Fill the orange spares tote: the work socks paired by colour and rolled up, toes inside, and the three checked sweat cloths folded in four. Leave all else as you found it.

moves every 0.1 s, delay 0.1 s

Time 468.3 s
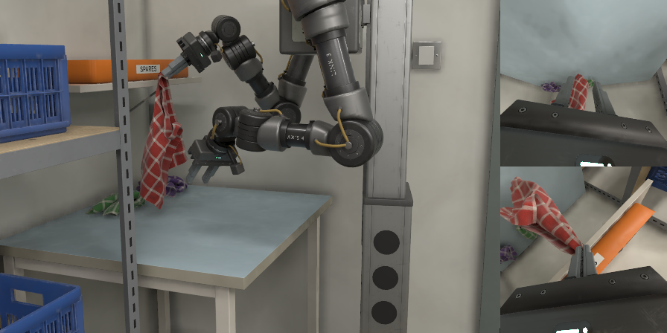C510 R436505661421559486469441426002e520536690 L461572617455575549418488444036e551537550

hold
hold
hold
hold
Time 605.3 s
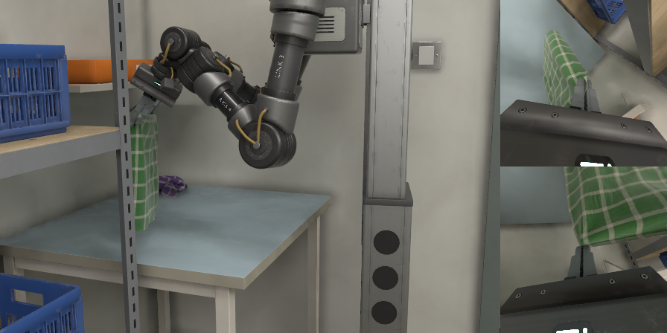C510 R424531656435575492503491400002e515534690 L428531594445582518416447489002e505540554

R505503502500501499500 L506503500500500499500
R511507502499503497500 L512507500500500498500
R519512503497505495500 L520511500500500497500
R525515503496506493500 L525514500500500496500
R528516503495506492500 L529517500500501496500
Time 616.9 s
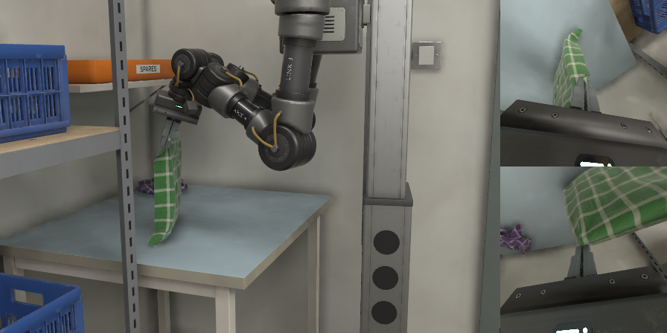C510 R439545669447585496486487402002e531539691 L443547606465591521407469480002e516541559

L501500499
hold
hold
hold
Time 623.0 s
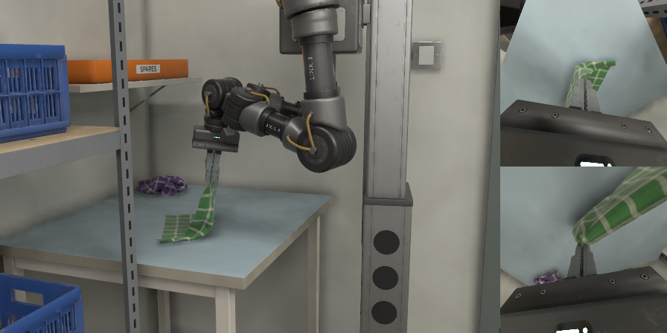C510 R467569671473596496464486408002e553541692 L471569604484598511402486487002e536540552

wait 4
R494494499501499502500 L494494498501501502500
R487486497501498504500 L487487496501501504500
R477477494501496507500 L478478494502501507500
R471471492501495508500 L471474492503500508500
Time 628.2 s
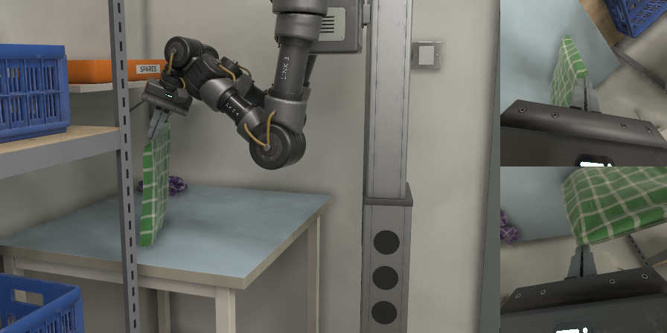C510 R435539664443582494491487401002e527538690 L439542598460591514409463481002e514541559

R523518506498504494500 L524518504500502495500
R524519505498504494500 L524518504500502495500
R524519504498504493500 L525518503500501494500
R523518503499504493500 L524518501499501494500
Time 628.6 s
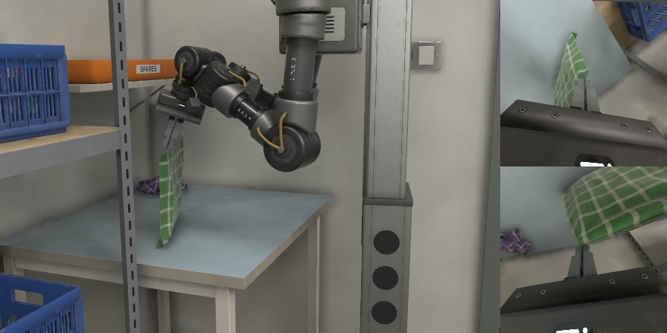C510 R444546666450586494485485402002e534540691 L447549599466593515406469483002e521541557

R523519502498505494500 L524519501499501495500
R523519502498505494500 L523519501499501495500
R523519502499505494500 L524519501499501495500
R523519502499504493500 L524519501498501495500
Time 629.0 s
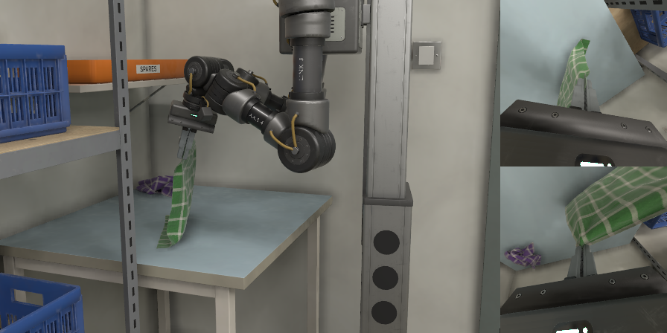C510 R451552666456589495479484404002e540540692 L455555600472595514405474484002e527541555

R523520502499504493500 L524520501497502495500
R522521501498505492500 L523520500497502494500
R522521501499505492500 L523520500498502494500
R521519501499505493500 L523519501498502495500
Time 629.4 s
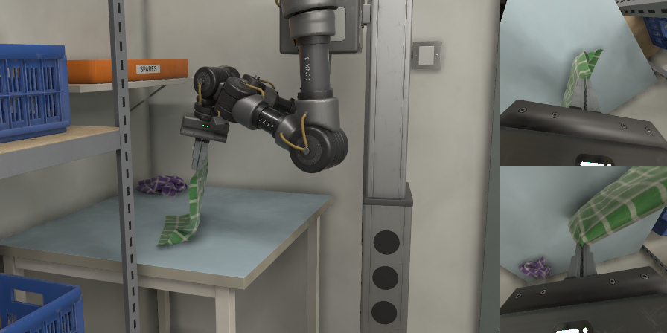C510 R460560667464593495472484405002e547541692 L464562600479597512403480487002e533541552

R518516501499504494500 L519516501498501496500
R514512501499503496500 L514512500498501497500
R508508500499502497500 L509508500
R505505500 L505505500
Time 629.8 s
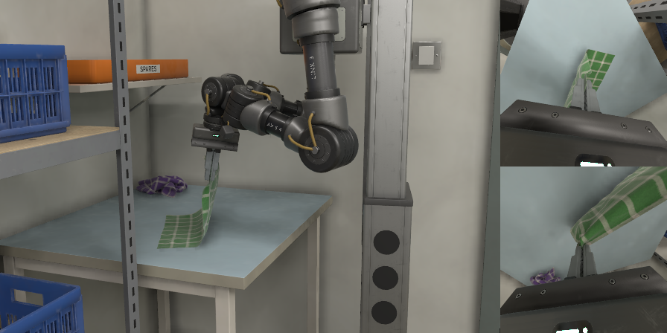C510 R467567667472596495465485407002e552541692 L472568600484598509402485489002e537540549

R502502500500501499500
hold
hold
hold
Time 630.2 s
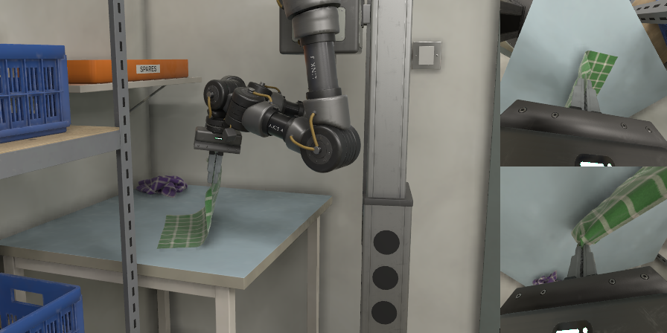C510 R468568667473596496464486408002e553541692 L472569600485598509402486489002e538540549

hold
R505502499500500499500 L505503499500500499500
R511506499500501498500 L511506498500501498500
R518511498500502497500 L519511498500501497500
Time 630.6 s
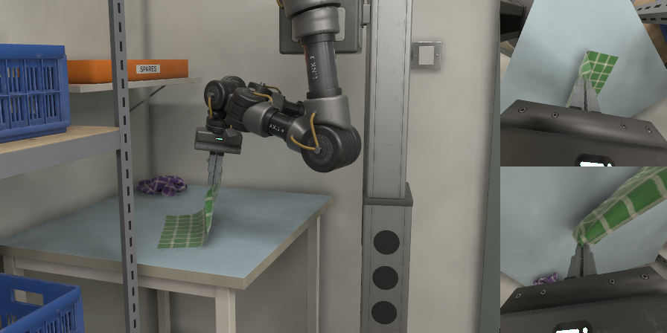C510 R469568667474596495464486408002e553541692 L473570600485598509401487489002e538540549

R523514498499503496500 L524513497500501497500
R526516497499503496500 L526515497501501497500
R527516497499503496500 L527515496501502497500
R527515497500503496500 L527515497501502497500
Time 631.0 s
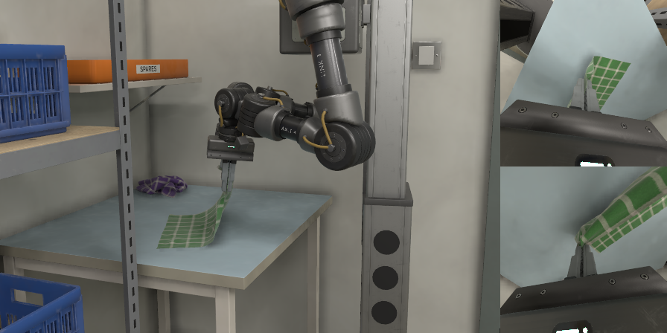C510 R479574666479598496459487410002e561540694 L484576599490599510401491491002e547537544

R527513497499503496500 L526513497500502497500
R522511498499502497500 L522511498500501497500
R517508498499502498500 L517508498
R511505499 L511505499
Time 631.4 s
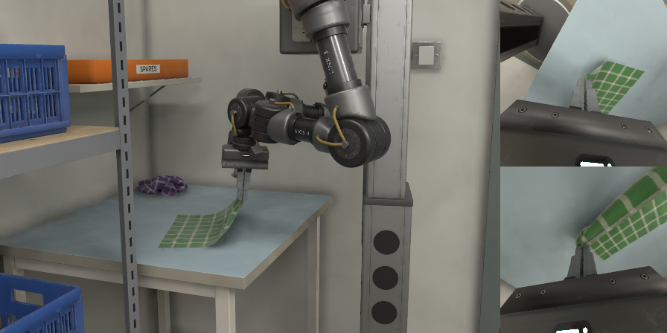C510 R488579665483598495456488411002e568539696 L493581598494599511400494493002e552535539

R506503500 L506503499500501499500
R502502500500500499500
hold
hold
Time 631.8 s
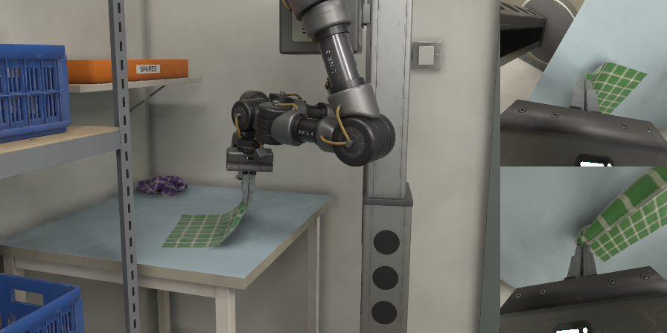C510 R490580665483598495455488411002e570539697 L494581598495599511400495494002e553535539

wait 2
L500500500
L499501500
R497502500501501499500 L494502500499501500500
R493505499501502498500 L488504499498502500500
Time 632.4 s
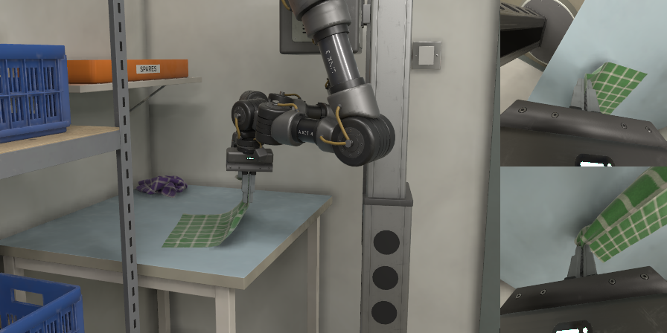C510 R490580664484599495455488412002e569539697 L494582598495599510400495494002e552535539

R487509499501503496500 L481507498497503499500
R484511498501503495500 L475509498496504499500
R482511498501504495500 L473510498495504498500
R481511498501504495500 L472510498495504498500
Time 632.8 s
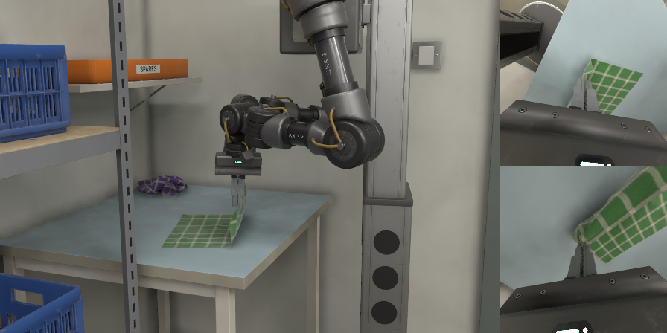C510 R484584664489599498451493413002e561540693 L485585597496600506400497499002e547538545

R479510498500505496500 L473510498495503496500
R478510498500506497500 L474510498495502495500
R477510498500506498500 L474509498495502495500
R476510499500506499500 L473509499496502495500
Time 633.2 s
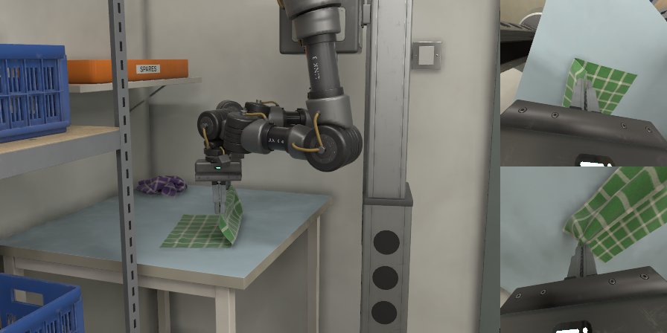C510 R477587663494600498445495417002e555541689 L476589597502600500400502502002e540540552

R476512500500506500500 L474511499496502494500
R477514500500505500500 L475513500497501494500
R477515500501505501500 L477515500497500494500
R477516500501505502500 L477515501497500494500
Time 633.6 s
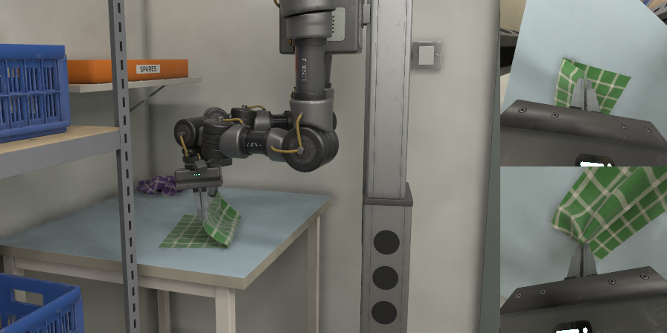C510 R466593663494600499438496421002e544541685 L465594596511599495401511504002e526541561

R477516501501505502500 L477516502497500494500
R478516503500504503500 L478515503497500495500
R481513503500503503500 L482513503498500496500
R486510503500502503500 L487510502499500497500
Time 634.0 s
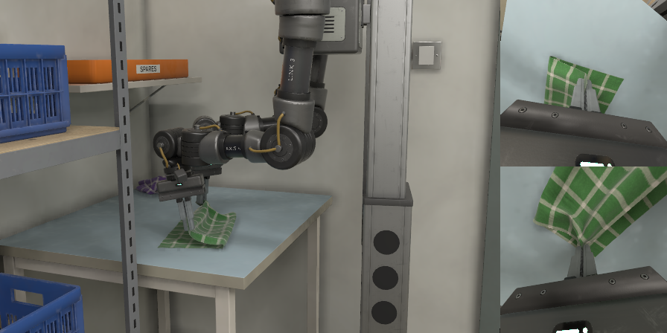C510 R459599664492600500434495425002e539541683 L457599597518598491402518503002e517541565

R492506502 L493506501
R496503501500501501500 L496503501
L498501501500500500500
R499500500
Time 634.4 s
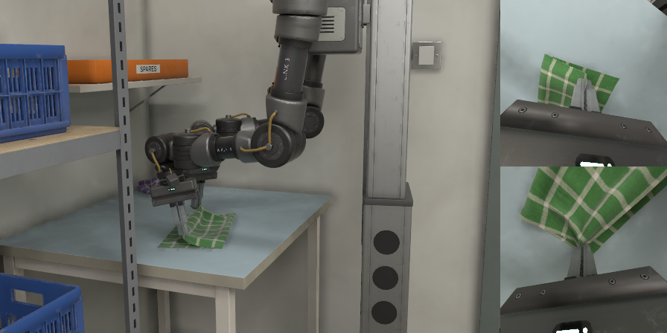C510 R455601664490599500433493426002e536540682 L454602598520598490402520503002e511540567

hold
hold
hold
R500502500 L499501500
R498504500500501501500 L497503499
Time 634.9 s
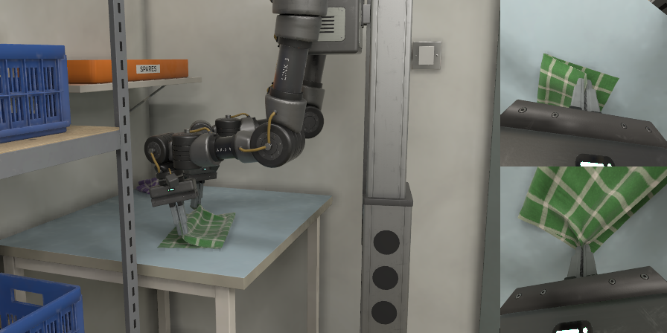C510 R455601664490599500433493426002e536540682 L454602598520598490402520503002e511540567

R497507500 L494505499
R496508499500502502500 L492506499
R495509499 L492506500
R495509498500502502500 L492506500
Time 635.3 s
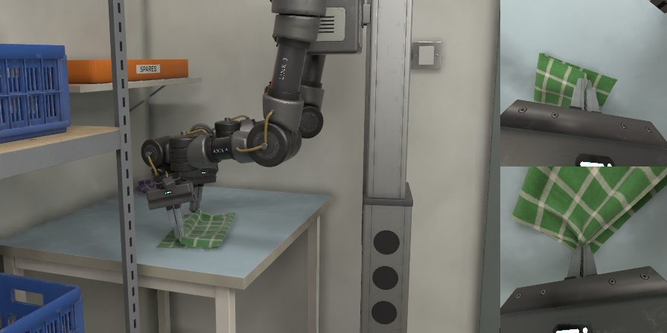C510 R454604664488599500432492427002e535540681 L451604597520597490402521503002e508540567

R496508499 L493506500
R497506499500501501500 L495504500
R498503500 L496502500
R499502500 L498501500
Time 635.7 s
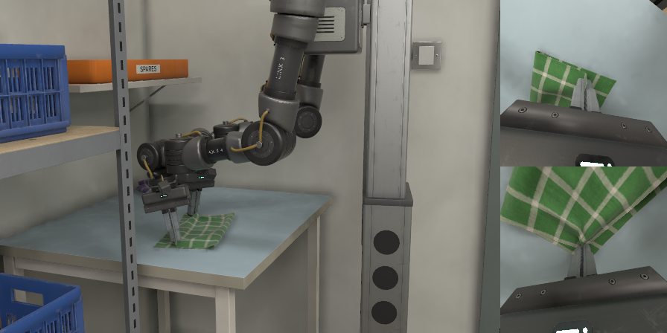C510 R452607664486599500431491428002e534540681 L449606597520597490402520503002e506539568

hold
hold
hold
R500500500500500500534 L499500500500500499520
L498500500
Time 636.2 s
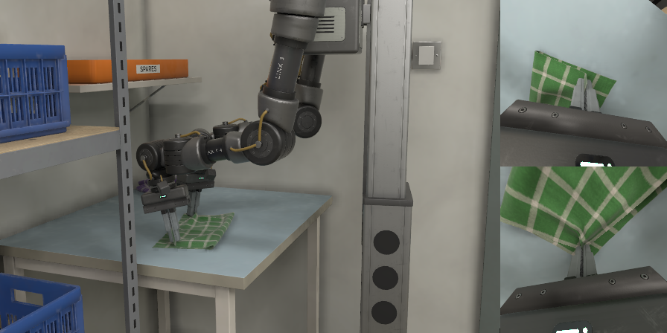C510 R452607664486599500431491428002e534540681 L449606597520598490402520503002e506539568

R500500501 L497500500
L497500500
L497500500
R500500500 L497500500
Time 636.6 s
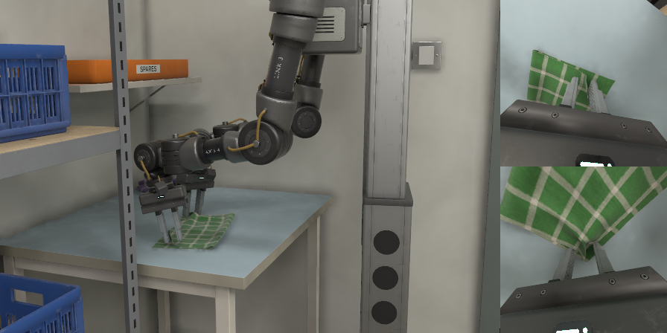C510 R452607664486599500431491428036e534540681 L448606597521597490402521503022e505539568

hold
R499500500
hold
hold
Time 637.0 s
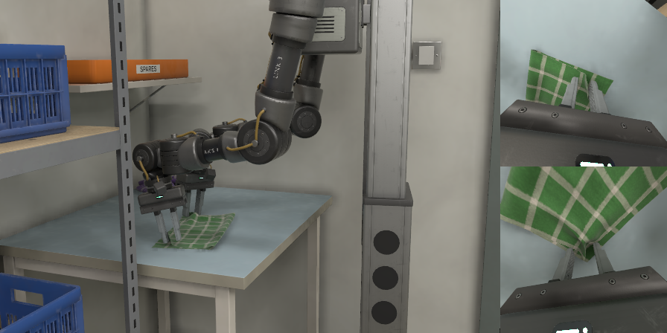C510 R452607664486599500431491428036e534540681 L447606597521597491402521503022e504539569

hold
R499497501 L493499501501500502500
R499493502 L485497501502500503500
R498488503 L476494500503500505500
R498484504500498500500 L473491500504500506500
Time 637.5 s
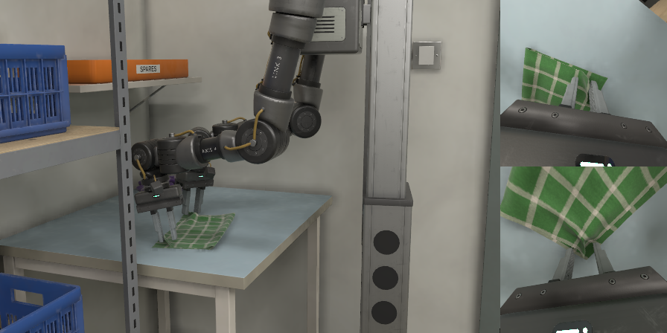C510 R452605665486599500431491428036e534540681 L442605598517598493402518504022e502538569

R500476504501494500500 L475485499504501508500
R504470504501490500500 L481478498504503509500
R510471502501488500500 L492476500504508509500
R515476500501488500500 L500477502503513507500
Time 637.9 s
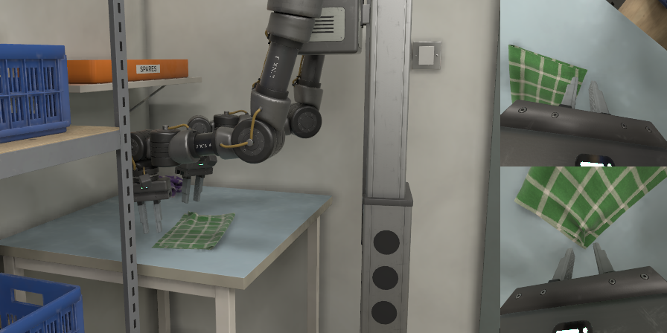C510 R453595666486599500440491421036e536540684 L434598597506600498401506509022e502538568

R517480498501489500500 L506479505502517505500
R518482496501489500500 L507479507502519504500
R518483496500489500500 L508480508502519504500
R518484495500489500500 L509481508502519504500
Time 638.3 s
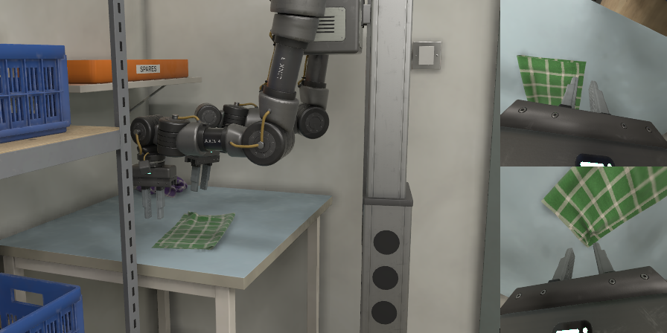C510 R460587665486599499452492412036e542541686 L437590600499600500405499533022e508539568

R515487496500491500500 L508484507501516503500
R512490497501493500500 L507488505501512502500
R507494498500495499500 L503492503501508502500
R504496499 L501496502
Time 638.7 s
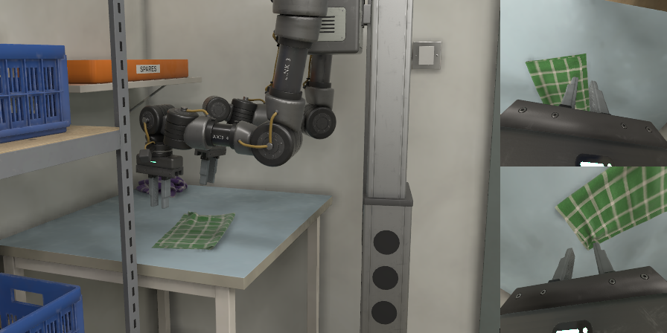C510 R464583664486599498461493408036e545541686 L439585602496600502412496548022e511540570

L500498501500502500500
R500500499500500500500
R500500500 L501500500
hold
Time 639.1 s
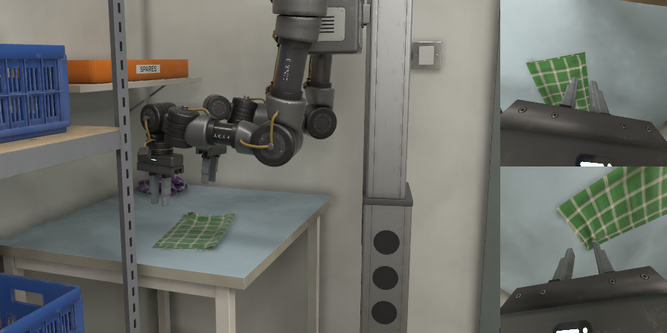C510 R465583663486599497462492408036e546541686 L439584602496600502414495551022e511540570

hold
hold
R502501496500499500533 L501501503500503500540
R505502492500498500500 L502501506500507500540
R508503488500497499500 L504502511499513500540
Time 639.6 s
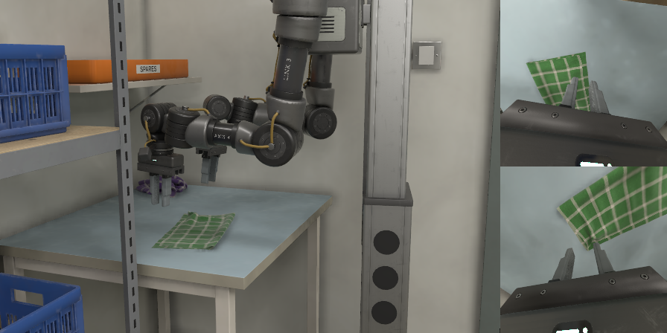C510 R465583663487599497463492407044e547541686 L440584603496600502415495553022e512540571

R511504485500496499500 L505503514499516500540
R512505482500496499500 L505504516499518499532
R512505482500496499500 L505504516499518499500
R512505482499496499500 L505504515499519499500
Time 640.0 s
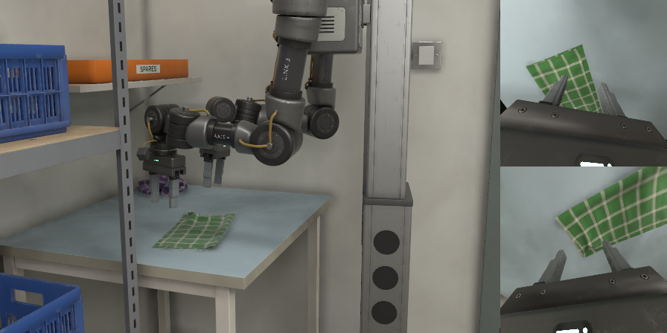C510 R469584656488599497468493406069e548541686 L442585608497600502428496570069e510539573

R512505482499496499500 L505504515499519500500
R512505482499496499500 L505504516500519499500
R511505482500496498500 L505504516500518499500
R510507481500496499500 L505506516500518499500
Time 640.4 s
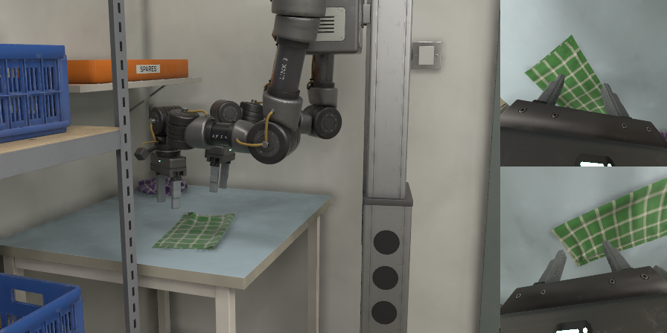C510 R474586650489599495473493404069e550541685 L444587614498600501448498586069e509539575

R507509480501495500500 L505508516499518500500
R504512480502495500500 L504512516499519499500
R502514479502495500500 L504514517500519499500
R502515478502495501500 L504515518500518499500
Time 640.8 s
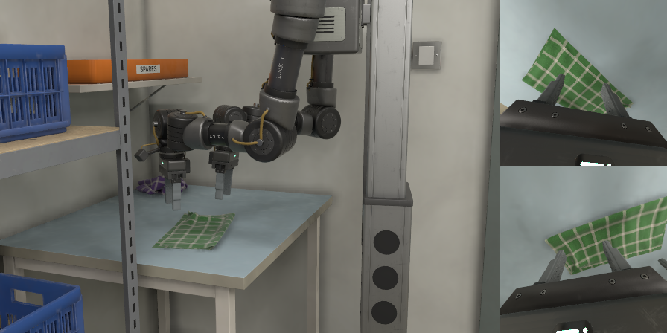C510 R477590642490599497479495402069e546541686 L445591620500600500471499596069e505538576

R501515478502495501500 L504514518500518499500
R502515479503495501500 L504515517500518499500
R501514479502496501500 L503514517500518499500
R501512482502496501500 L503512514500515499500
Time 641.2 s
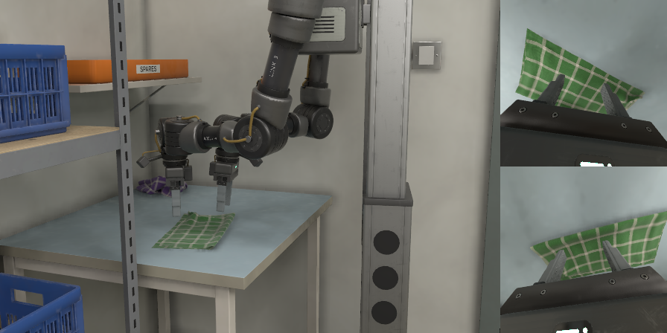C510 R477596634489599499485498401069e542541685 L447596626501600500493500600069e501537577

R500509486501497501500 L502509511500511499500
R501506492 L502506507500507499500
R501503495500499500500 L501503504500504500500
R501501497 L501501502
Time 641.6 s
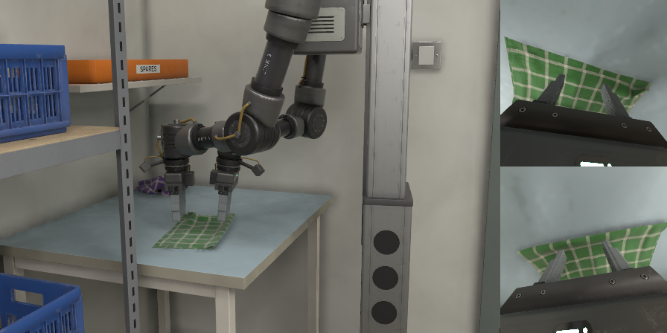C510 R477600629488599501489500401069e538540684 L448600631502600500510500600069e496535578

hold
hold
hold
R499504500 L500504500500501500500
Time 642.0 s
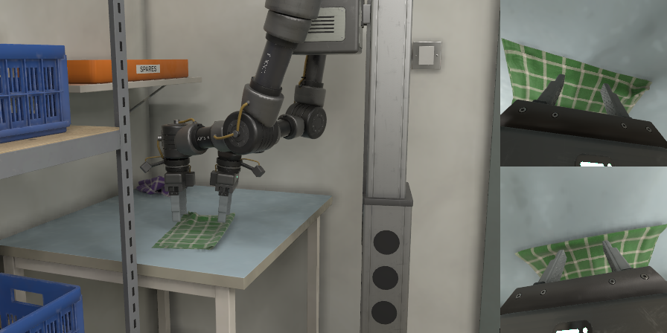C510 R478600628488599501489500401069e538540684 L448600631502600499511500599069e496535578

R498508499500501500500 L501508499
R496514498500502500500 L501514498500502500500
R495517498 L502517498
R497516499500501500500 L501516499
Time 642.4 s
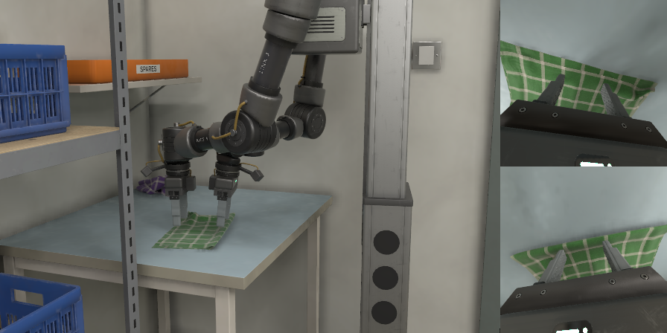C510 R477604628488599501488500401069e537540683 L448604631502600499513500599069e495535577

R499512499 L501512500
R500508499 L500508500
R500505500 L500505500
hold
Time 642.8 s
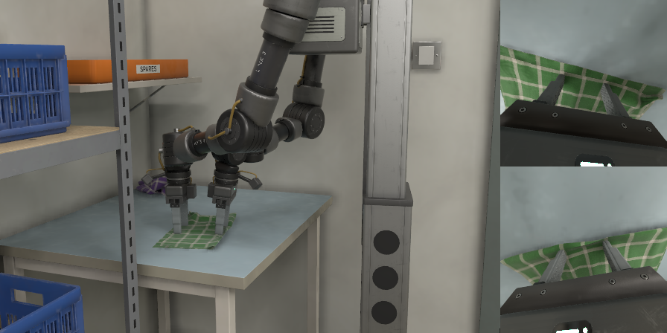C510 R476608627488599501487500401069e536540681 L448609631502600499513500599069e493534575

L500501500500501500500
hold
hold
R500501500500500500497 L500501500500500500497
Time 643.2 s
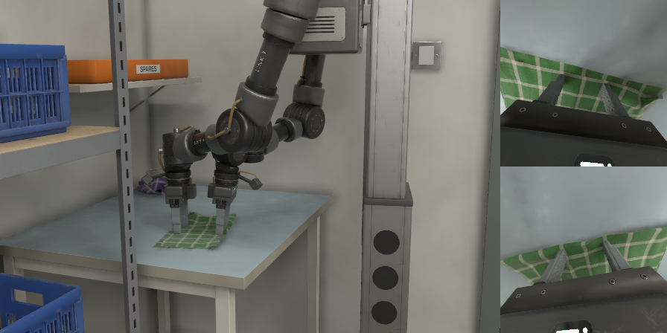C510 R476608627488599501487500401069e536540681 L448609631502600500514500599069e492534575

hold
hold
L500501500500500500497
L501501500500500500497
L501501500500500500497
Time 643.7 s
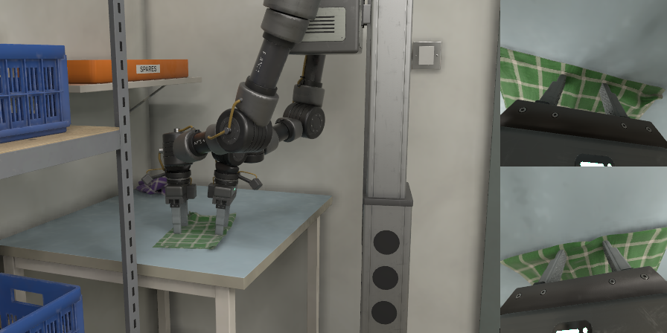C510 R476608627488599501487500401069e536540681 L448609631502600500513500599064e492534575

R500501501500500500497 L500501500500500500497
L500501500500500499497
R500501500500500500497 L500501500500500499497
L500501500500500500497
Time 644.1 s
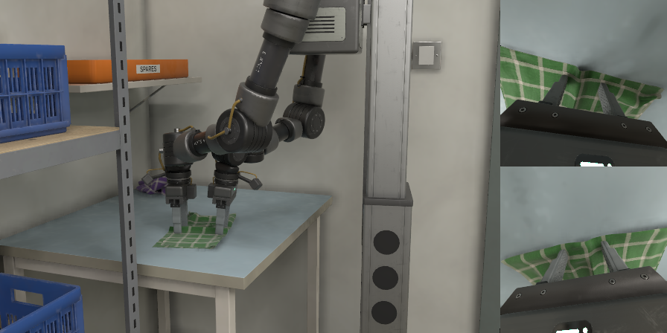C510 R476608627488599501487500401060e536540681 L448609631502600500513500599057e492534575

R500501500500500500497 L500501500500500500497
L500501499500500500497
R500501500500500500497 L501501500500500500497
L501501500500500500497
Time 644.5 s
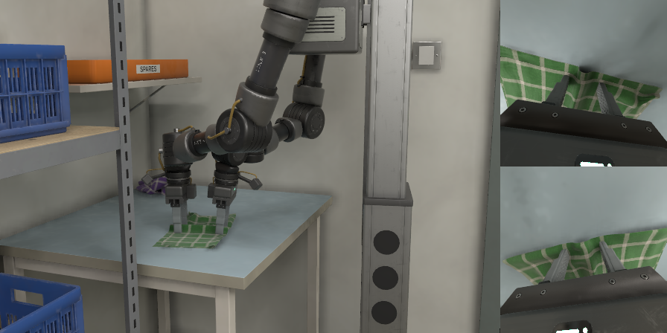C510 R476608627488599501487500401055e536540681 L448609631502600500513500599052e492534575

R500501501500500500497 L500501500500500500497
L500501500500500499497
R500501500500500500497 L500501500500500499497
L500501500500500500497
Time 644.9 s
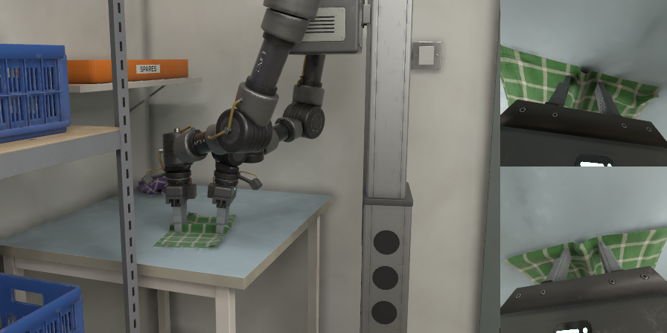C510 R476608627488599501487500401052e536540681 L448609631502600500513500599047e492534575

R500501500500500500497 L500501499500500500497
L500501499500500500497
R501501500500500500497 L501501500500500500497
L501501500500500500497
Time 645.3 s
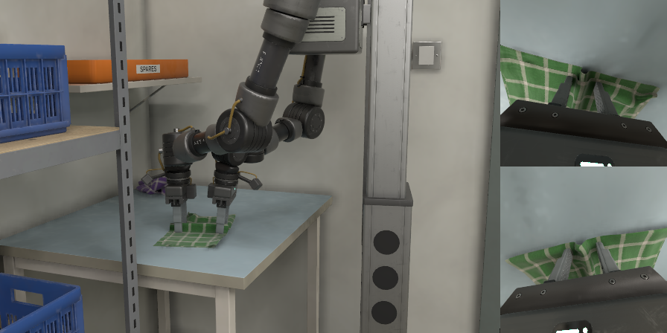C510 R476608627488599501487500401043e536540681 L448609631502600500513500599040e493534575

R500501501500500500497 L500501500500500500497
R500501501 L500501500500500500497
R500501501500500500497 L500501500500500500497
L500501500500500499497
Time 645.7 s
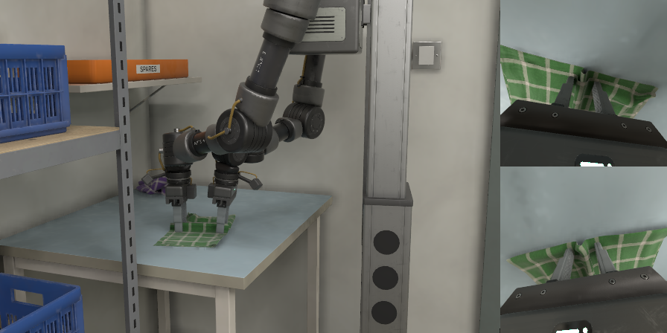C510 R476608627488599501487500401038e536540681 L448609631501600500513500599035e493534575

R500501500500500500497 L500501500500500499497
L500501500500500500497
R500501500500500500497 L501501500500500500497
L501501499500500500497
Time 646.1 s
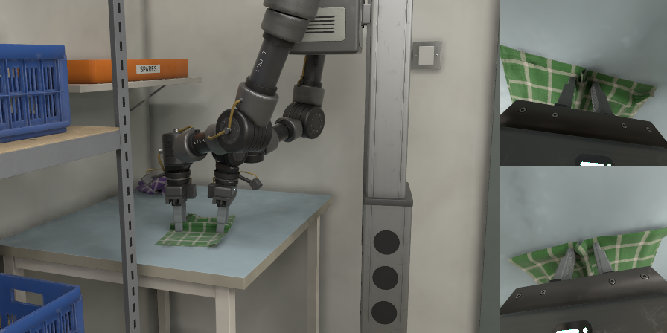C510 R476608627488599501487500401032e536540681 L448609631502600500513500599029e493534575

R500501500500500500497 L500501500500500500497
L500501500500500500497
R500501500500500500497 L500501500500500500497
L500501500500500500497
